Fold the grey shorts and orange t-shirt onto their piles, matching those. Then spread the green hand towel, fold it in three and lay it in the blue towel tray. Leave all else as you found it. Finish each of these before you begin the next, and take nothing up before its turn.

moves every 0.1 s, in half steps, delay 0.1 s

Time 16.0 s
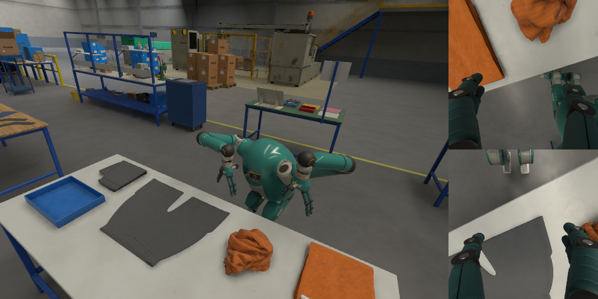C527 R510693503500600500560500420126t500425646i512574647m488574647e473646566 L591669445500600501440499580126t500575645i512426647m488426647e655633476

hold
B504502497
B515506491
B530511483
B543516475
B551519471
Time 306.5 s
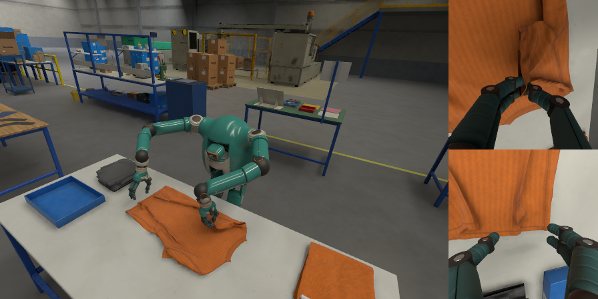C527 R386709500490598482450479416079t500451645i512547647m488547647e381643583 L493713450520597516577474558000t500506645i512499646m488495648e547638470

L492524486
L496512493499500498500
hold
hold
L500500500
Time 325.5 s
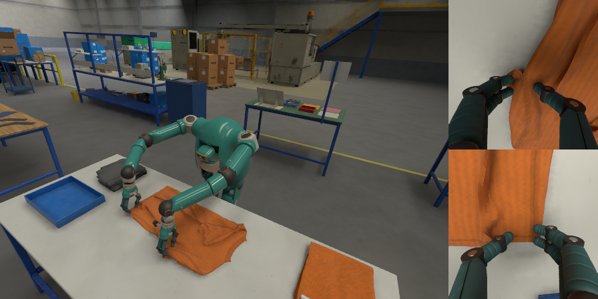C527 R376726489497600495449495414032t500475645i512524647m488524647e380654565 L445725423497600495548505588032t500525645i512476647m488476647e509648462

R500506497 L500504500
R500506497 L500504500
R500506500 L500506500
R498506501 L500506500
R500506500 L500506500
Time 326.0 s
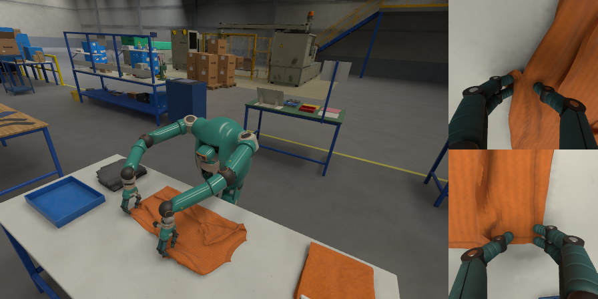C527 R376728489497600495449495414032t500475645i512524647m488524646e380655564 L445726423497600495548505588032t500525645i512476647m488476647e508649463

R500506500 L500506500
L500506500
hold
hold
Rt500499501
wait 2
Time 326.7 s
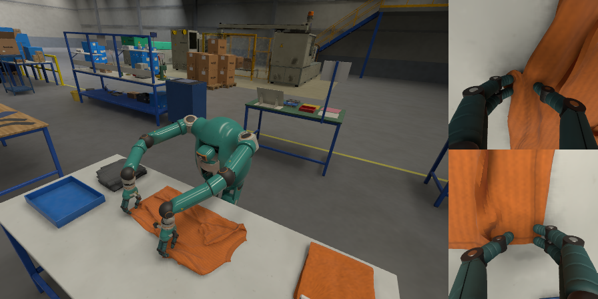C527 R376728489498600496449495414032t500475645i512524647m488524646e380655564 L445727423497600495548505588032t500525645i512476647m488476647e508650463

Rt500498501
hold
L499500498
L499502498
L499504498
L500506500
R500506500 L500506500t500499500
hold
Rt500501500i500499500 Li500501500
R500506500498500501500t500508498i500494499m500494499 L499506498t500492498i500507498m500507498
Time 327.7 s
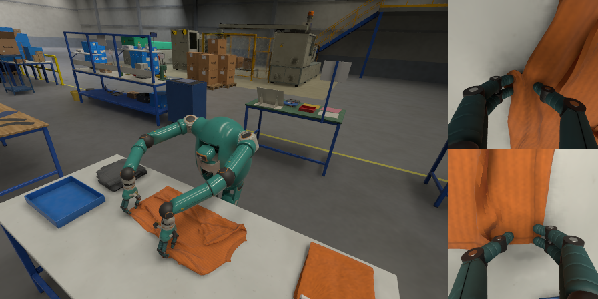C527 R376728489497600496449495414032t500475646i512524647m488524646e381655564 L445727423497600496548505588032t500525645i512476647m488476647e508650463

Rt500516495i500488497m500488497 Lt500483495i500514496m500514496
R498506501498500501500t500525489i500480493m500480493 L499506498498500501500t500474489i500521492m500521492
R497502500497500502500t500526487i500478491m500478491 L499502498497500502500t500475487i500522491m500521491
R500500500t500519491i500483493m500483494 L500500500494500502500t500482491i500517494m500516494
R503502500497500502500t500513494i500488496m500487496 L500502500t500485493i500513495
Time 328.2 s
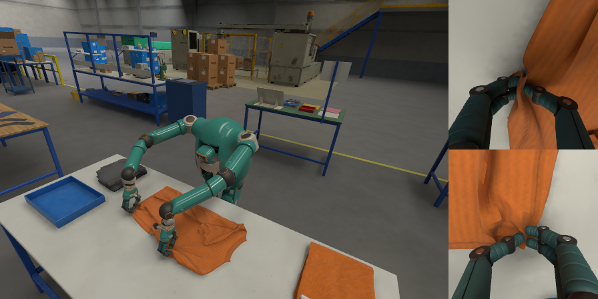C527 R376729489496600494449493414000t500494639i512510643m488511642e380655565 L444728423497600494548507587000t500508640i512491642m488490642e509650462

R500506500497500502500i500488496 L500504500497500502500i500514495
R499508498497500502500t500516492i500485494m500484494 L500506500497500502500t500483491i500515494m500515494
R500508500496500501500t500518491i500484493m500483493 L502506499497500502500t500481490i500516493m500516493
R501510502496500501500t500518490m500483492 L500508500497500502500i500517492m500517493
R500508503497500502500t500519489i500483492m500482492 L500508500496500501500t500480489
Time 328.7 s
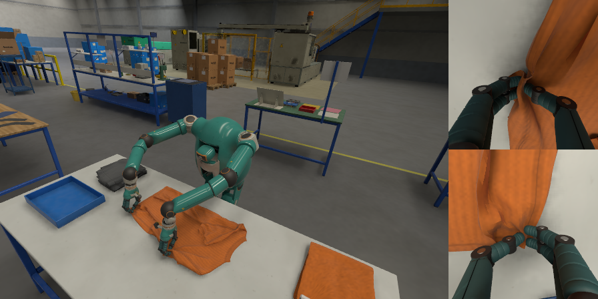C527 R376729488494599490449489415000t500494641i512509644m488510644e379656567 L444728423494599491548511587000t500508641i512491644m488491643e511650461

R498508501497500502500t500519489i500482492 L500508500496500501500
R500508500497500502500 L499506498495500504500m500518492
R500508500497500502500m500481492
Rm500481491 L500506500498500501500
R498506501i500482491 Li500518492
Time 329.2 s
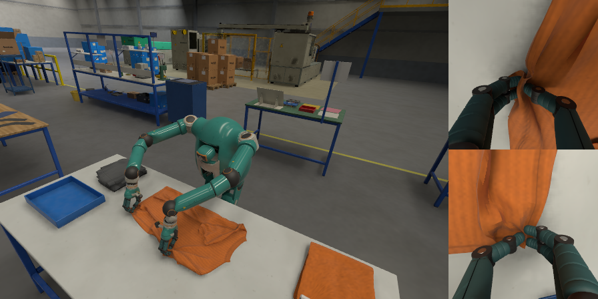C527 R376729488492599487450484415000t500494641i512509644m488510644e378656569 L444728423493599487547515587000t500508641i512491644m488491644e514649460

Rt500520488
Lt500480489
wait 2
R499504498500500500500 L500504497
R498500497498502501500 L500500497497502500500t500479488
R496494495497502502500 L498494497496502501500
R495490494496500501500 L496488495495502504500i500518491
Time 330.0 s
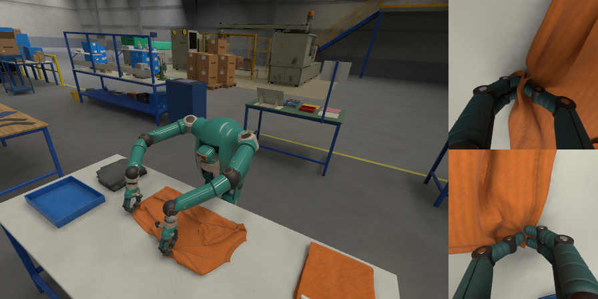C527 R376729488491599486449483416000t500494641i512509644m488510644e377656569 L444728423492599485548516586000t500508642i512492644m488491644e514648460

R495484494494500502500 L496484495495502504500m500518491
R495482494495500504500 L498482497495502504500m500519491
R495482494495500504500 L500482497494502502500
R495484494494500502500 L499484496494502502500
R495486494 L498486497495502504500
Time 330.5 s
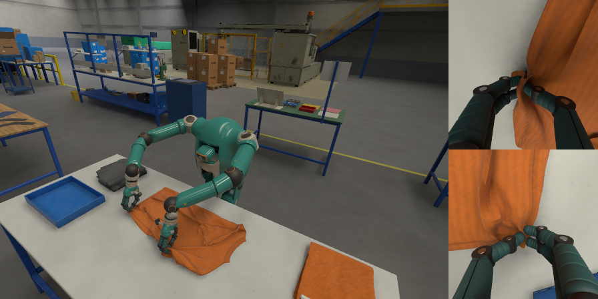C527 R375724486488597481450478416000t500494641i512509644m488510644e376654571 L444723422489597481549522584000t500508642i512492644m488491644e517645459

R496490495497500502500 L498486497497502502500
R499492496497500502500 L500488497497502502500
R498494497 L499494498
R499496498498500501500 Li500518491
L498500501
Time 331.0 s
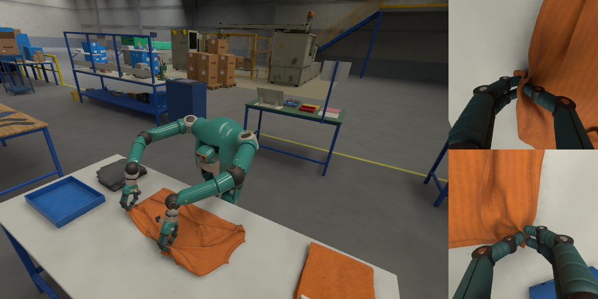C527 R374721485487597478450475417000t500494641i512509644m488510644e376653571 L443720421487597478550526583000t500508642i512492644m488491644e519644458

R500504500
hold
hold
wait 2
R501502502 L502502499
hold
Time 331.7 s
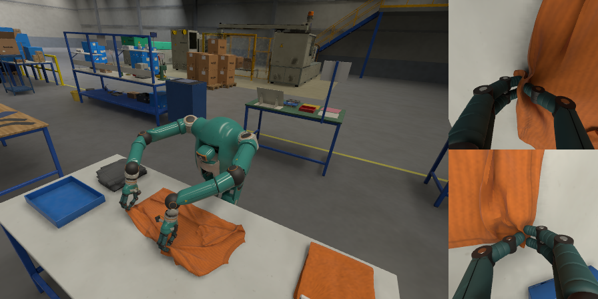C527 R374722485487597478450474417000t500494641i512509644m488510644e376653571 L443720421487597478550526583000t500508642i512492644m488491644e519643458

L500502500
hold
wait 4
R500492500 L500494500
R501484502 L501488502
R502474503 L501480502i500518491
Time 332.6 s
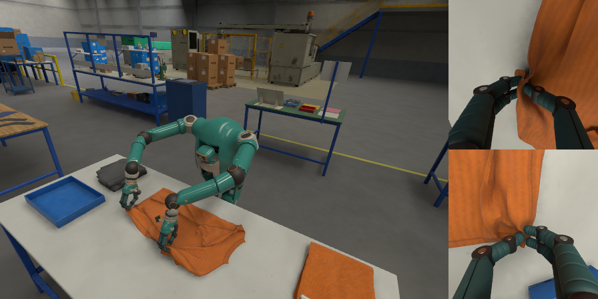C527 R374720485487597478450474417000t500494641i512509644m488510644e376652572 L444719421487597478550526583000t500508642i512492644m488491644e519643458

R503466508 L502474503
R503458508 L504468505
R504456509 L504468505
R506456511502498499500 L503468508
R504456512 L505468506e509474498
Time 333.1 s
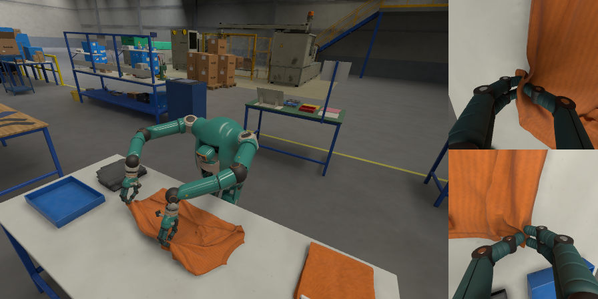C527 R375709487487597478450474417000t500494641i512509644m488510644e374647574 L444711422487597478550526583000t500508642i512492644m488491644e522638457

R506456511502500499500 L506468508
R507456512503500498500 L507468510502500499500
R508458514505500496500e495472506 L508472511505500496500
R508458514 L508472511
R506460515504500499500 L508472511503500498500
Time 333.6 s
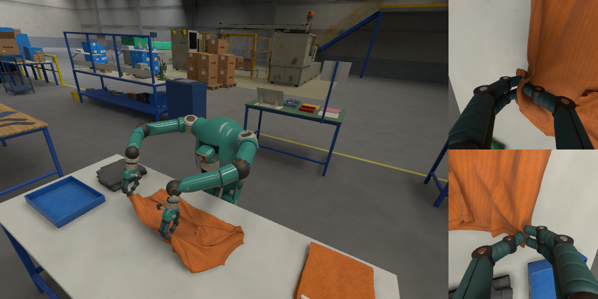C527 R377697491489597480450477416000t500494641i512509644m488510644e372640576 L446703425488597480550523583000t500508642i512492644m488491644e524633456

R506466515504500499500 L508474511
R507474512503500498500m500481491 L507482510503500498500
R504482509 L505488506
R502490503
L501498502
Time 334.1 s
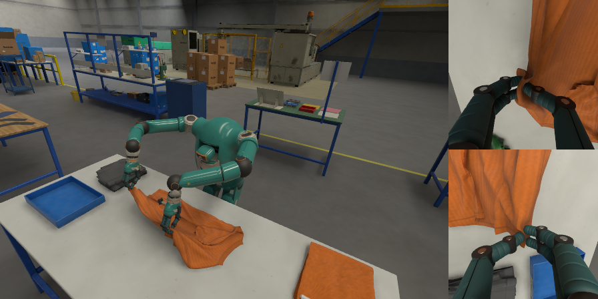C527 R379691494490598482450479416000t500494641i512509644m488510645e372637578 L448698427490598482550521584000t500508642i512492644m488491644e526630456

hold
hold
hold
R500500500
R500498500
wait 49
R498506497 L498504494
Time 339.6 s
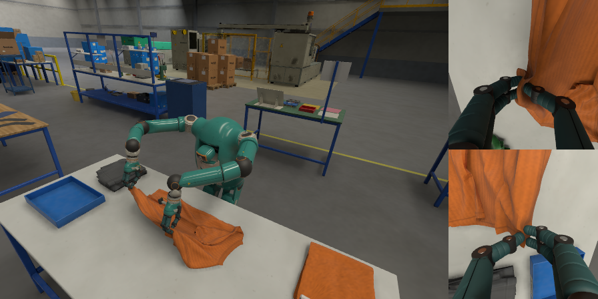C527 R379691494490598482450480416000t500494641i512509644m488510645e372637578 L448699427490598482550521584000t500508642i512492644m488491644e526630456

R496512491498500501500 L496510488
R493520488 L494516485498500501500
R491524484498500501500 L492520483
R490530483 L494524485498500501500
R488534481497500502500 L495526486497500502500
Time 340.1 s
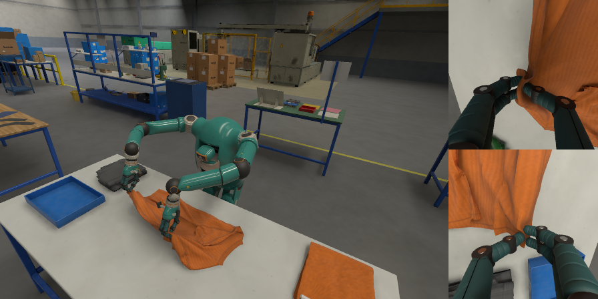C527 R377696490489598481450478416000t500494641i512509644m488510645e373640575 L447703424489598481550522584000t500508642i512492644m488491644e523634457

R491536482 L499524488
R490536483497500502500 L500522493498500501500
R490536483497500502500 L502522496500500500500
R491538484497500502500 L504524499502502499500
R491540484496500501500 L506522505505504496500
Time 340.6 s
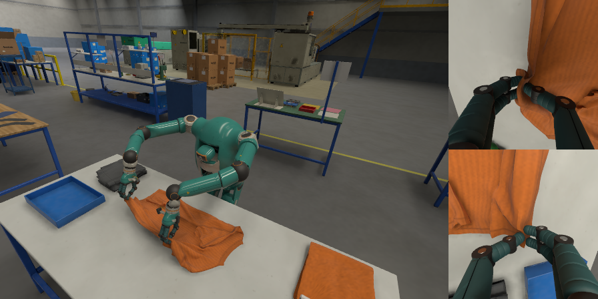C527 R374706485487597479451475417000t500494641i512509644m488510645e374646572 L447709422488597480551523583000t500508642i512492644m488491644e523637457

R492540486496500501500 L511520512506504495500
R493534488495500504500e504512495 L515512516509504496500
R496528491495500504500 L516506521509504496500e506494498
R496520495 L518502527510504493500
R498516497497500502500 L521500532511506492500
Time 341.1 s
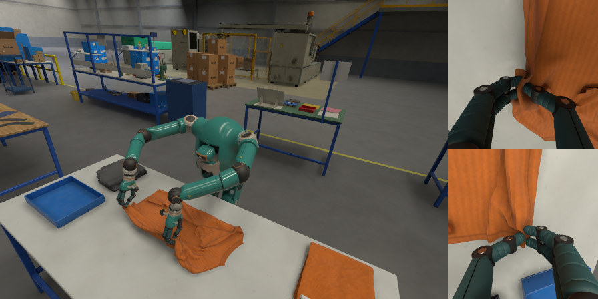C527 R372715482485596475451471418000t500494641i512509644m488510645e376649571 L451712427492599488555514583000t500508642i512492644m488491644e524638456

R498516497497500502500 L523502538512506493500
R499514496496500501500 L523500538511506494500
R499510498 L521502534510504493500
R500508500497500502500 L519508531510504493500
R499508498 L517514530510504493500
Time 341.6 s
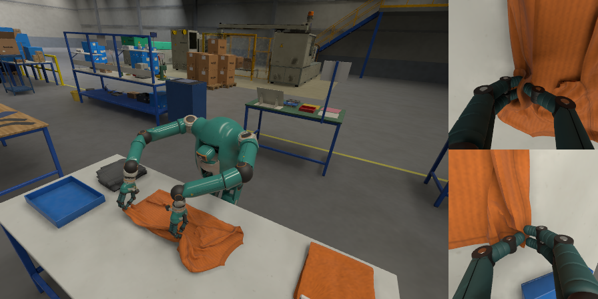C527 R372718482484595472452468419000t500494641i512509644m488510645e376652571 L457713437498600498559502581000t500508642i512493644m488492644e528638456

R499508498498500501500 L517520530510504493500
R499506498498500501500 L516524528510504493500
R500506500498500501500 L514524525508504494500
R500504500498500501500 L510520517506504495500
L508514511505502496500
